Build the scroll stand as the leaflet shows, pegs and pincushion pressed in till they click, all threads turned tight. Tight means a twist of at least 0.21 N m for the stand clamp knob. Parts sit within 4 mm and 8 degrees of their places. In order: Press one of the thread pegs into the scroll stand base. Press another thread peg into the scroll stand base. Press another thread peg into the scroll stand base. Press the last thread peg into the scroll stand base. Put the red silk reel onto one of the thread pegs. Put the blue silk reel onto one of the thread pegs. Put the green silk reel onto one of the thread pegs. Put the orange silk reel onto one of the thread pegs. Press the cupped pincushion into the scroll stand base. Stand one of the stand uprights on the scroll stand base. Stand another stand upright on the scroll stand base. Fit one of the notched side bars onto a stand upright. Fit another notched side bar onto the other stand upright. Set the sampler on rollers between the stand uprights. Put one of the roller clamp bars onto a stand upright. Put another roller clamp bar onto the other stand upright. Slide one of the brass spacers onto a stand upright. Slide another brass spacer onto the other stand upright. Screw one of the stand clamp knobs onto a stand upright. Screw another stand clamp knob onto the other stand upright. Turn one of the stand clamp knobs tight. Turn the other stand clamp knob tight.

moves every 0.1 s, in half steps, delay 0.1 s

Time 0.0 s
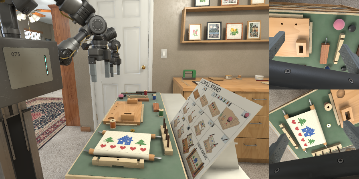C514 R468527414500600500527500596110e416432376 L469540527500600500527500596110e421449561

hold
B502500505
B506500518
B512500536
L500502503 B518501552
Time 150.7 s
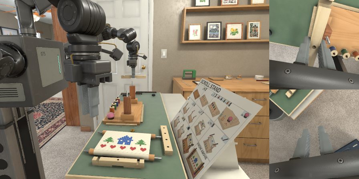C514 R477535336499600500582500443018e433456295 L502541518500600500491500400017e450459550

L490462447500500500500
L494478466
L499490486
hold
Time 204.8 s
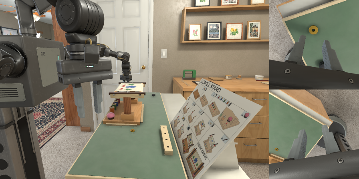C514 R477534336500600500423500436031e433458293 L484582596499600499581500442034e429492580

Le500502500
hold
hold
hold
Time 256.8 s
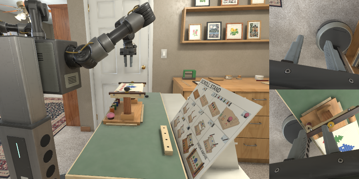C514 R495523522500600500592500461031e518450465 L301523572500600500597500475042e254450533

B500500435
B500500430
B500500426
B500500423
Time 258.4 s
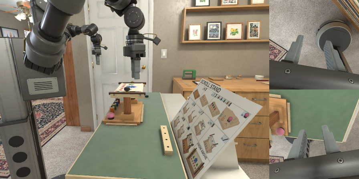C514 R502523393500600500521500402031e466450339 L431523580500600500536500407042e375450596

B500500438
L499500502 B500500443
B500500450
L499500502 B500500456
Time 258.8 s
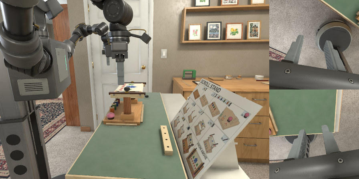C514 R491523373500600500505500400031e450450327 L451523569500600500521500402042e395450594

R500498503 B500500463
L499500502 B500500470
R502500501 B500500478
L497500503 B500500485
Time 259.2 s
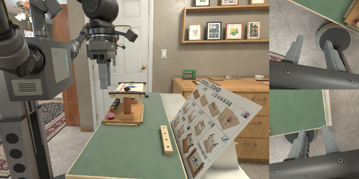C514 R482523360500600500494500400031e436450319 L464523559500600500509500400042e411450591

R500500503 B500500492
hold
hold
hold
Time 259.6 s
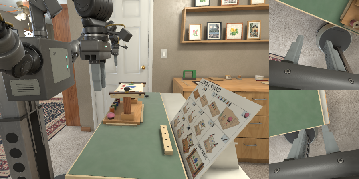C514 R479523357500600500491500400031e432450317 L467523556500600500506500400042e415450590

hold
L501502498500500500504
L510510501500496500500
L524522502500492500500
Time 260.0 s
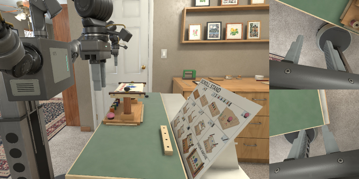C514 R479523357500600500491500400031e432450317 L467523556500600500507500400042e415450590

L547544503500488500500
L567562504500482500500
L579574506500478500500
L584576505500476500500
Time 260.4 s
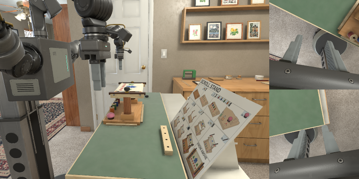C514 R479523357500600500491500400031e432450317 L477533557499600500517500401046e424453588

L584578505500476497500e573534475
L584578505500474497500e572534469
L584576505500476497500e573550472
L584578505501476498500e574566473
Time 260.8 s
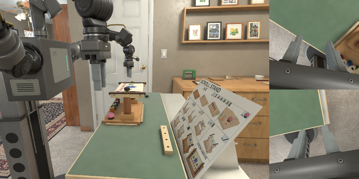C514 R479523357500600500491500400031e432450317 L495549558499600500534500406046e439460583

L586580506500476497500e574566468
L586578506498476499500e570568462
L584576505500476497500e570576457
L583578504501476498500
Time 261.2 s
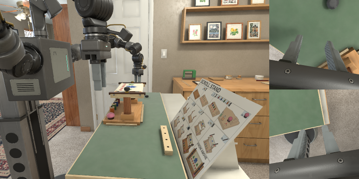C514 R479523357500600500491500400031e432449317 L512566559499600499550500413046e455473576

L576572503501478498500
L568560502500480497500
L548540501500486497500
L530524502501492498500e523536470
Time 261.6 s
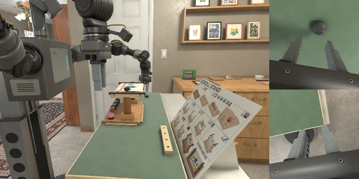C514 R479523357500600500491500400031e432450317 L527579560499600499562500422046e467488564

L512510502501496498500e509522489
L504504501
L502500501
L501500498
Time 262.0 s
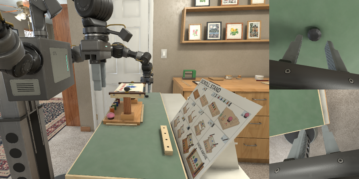C514 R479523357500600500491500400031e432449317 L530582560500600500564500423046e470493560

hold
R498500499
hold
R500500500
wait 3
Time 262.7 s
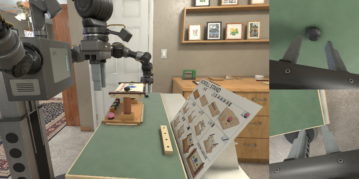C514 R479523357500600500491500400031e432450317 L530582560500600500564500423046e471493560

L502516501
L502532504
L500544503
L502544501
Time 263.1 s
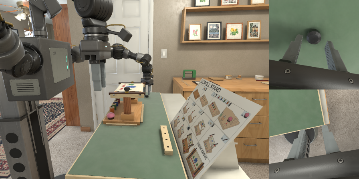C514 R479523357500600500491500400031e432450317 L530586560500600500564500423046e471495559

L500536500
L500522500
L500508500500500500500
L500502500
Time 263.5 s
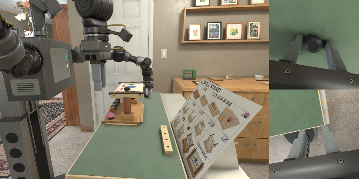C514 R479523357500600500491500400031e432450317 L530592560500600500564500423046e472500558

hold
L500500500500500500460
L500500500500500500460
L500500500500500500460
L500500500500500500460
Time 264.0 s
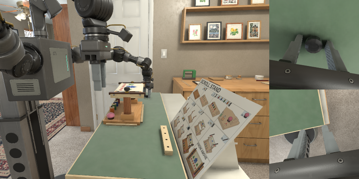C514 R479523357500600500491500400031e432450317 L530592560500600500564500423040e472501558

hold
hold
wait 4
L487466478500496500500
L473432457500494500500
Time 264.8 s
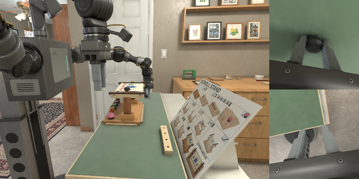C514 R479523357500600500491500400031e432450317 L530592560499600500564500424030e472501557

R497498500 L463412441500492500500
L457414436500490500500
L459414434499490502500e480438515
L461416434499490502500e483428502
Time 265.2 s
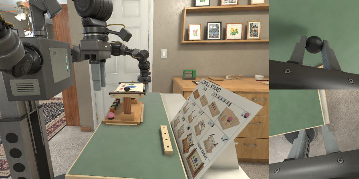C514 R479523357500600500491500400031e432449317 L523575548501600500569500428030e467489565

L461416434499490502500e484422492
L458416431499490502500e483424486
L457416433500490503500e484426479
L458418431502488501500e482426475
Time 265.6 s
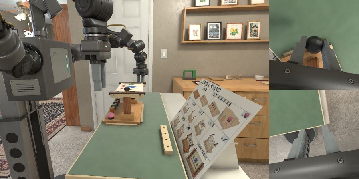C514 R479523357500600500491500400031e432450317 L515558534500600500574499433030e463474564

L457422427500488500500e483432473
L455430426499488502500e482434469
L457440427499490502500e486444467
R500500500 L459450434499490502500e490458471
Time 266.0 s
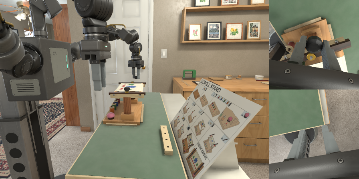C514 R479523357500600500491500400031e432450317 L506543520501600500579500439030e460460559

L470464452499492502500e494470476
L483478470e494476482
L492490485
L498496496500498500500
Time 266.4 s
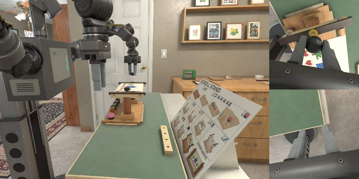C514 R479523357500600500491500400031e432449317 L500536511500600500582500442030e458452554

hold
L499500502
hold
L500500500
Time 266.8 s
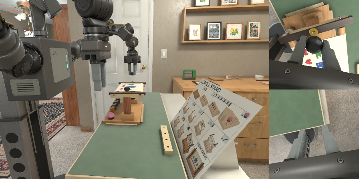C514 R479523357500600500491500400031e432449317 L500536510500600500582500443030e457452554

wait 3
L499510502
L497520503
L497526503
L499526502
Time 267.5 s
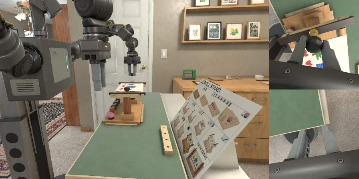C514 R479523357500600500491500400031e432449317 L500538511500600500582500443030e458453554

L500526500
L500526500
L500524500
L500520500
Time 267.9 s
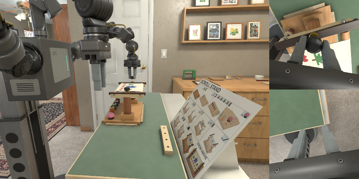C514 R479523357500600500491500400031e432449317 L500544511500600500582500443030e460456555

L500514500
L500510500
hold
hold
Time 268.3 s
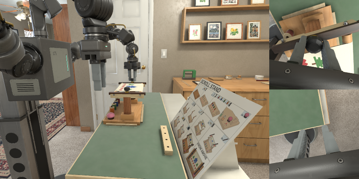C514 R479523357500600500491500400031e432449317 L500547511500600500582500443030e461458555

L500504500
hold
hold
L500504500500518500500
L500504500500540500500
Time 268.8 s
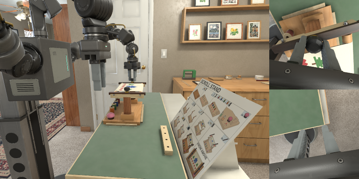C514 R479523357500600500491500400031e432449317 L500547511500600500582500443030e461458555

L500504500500572500500e496488492
L500504500500596500500
L500504500500608500500
L500504500500612500500
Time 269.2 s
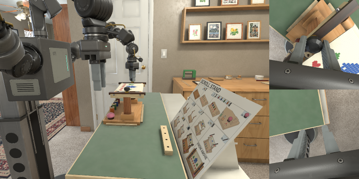C514 R479523357500600500491500400031e432450317 L500547511500600500540500409030e460456554

L500504500500616500500e495484488
L500504500500614500500e499496494
L500504500500614500500
L499504502500614500500
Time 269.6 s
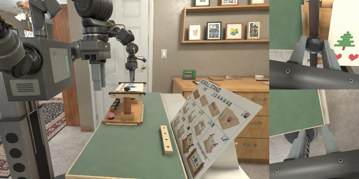C514 R479523357500600500491500400031e432450317 L500547510500600500462500408030e459454552

L499504502500614500500e502504501
L500504500500614500500
L502504501500614500500
L500504500500616500500e503504500
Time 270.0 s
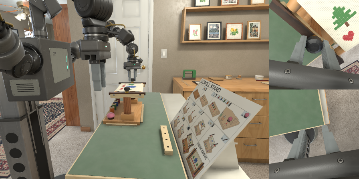C514 R479523357500600500491500400031e432450318 L500547511500600500407500464030e459454552

L500504500500616500500
L500504500500614500500
L500504500500612500500
L500504500500608500500
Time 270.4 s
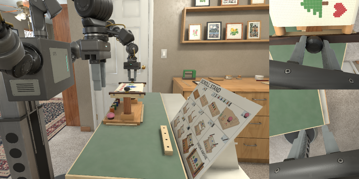C514 R479523357500600500491500400031e432450318 L500547511500600500410500543030e459453552

L500504500500586500500
L500504500500558500500
L502504501500530500500
L502504501500512500500
